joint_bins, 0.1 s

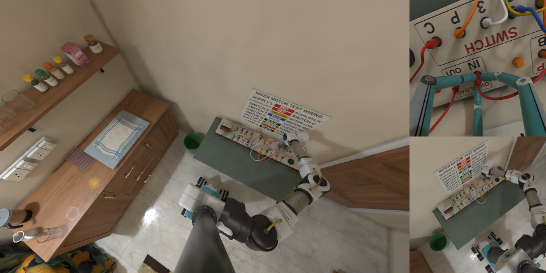R joints 74 38 -99 62 83 -59 -14, 719 -373 828, 15 0 -99, 75 65 12, 10, tips 0 -9 198, 9 7 199, -12 7 200. Torso joints 455. Base. Camera 35 19 1958, 37 20 -91, 46 -89 -1

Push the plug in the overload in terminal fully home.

135 135 126 144 126 123 137 29 128 122 128 132 130 128 124 131 128 127 128 128 128
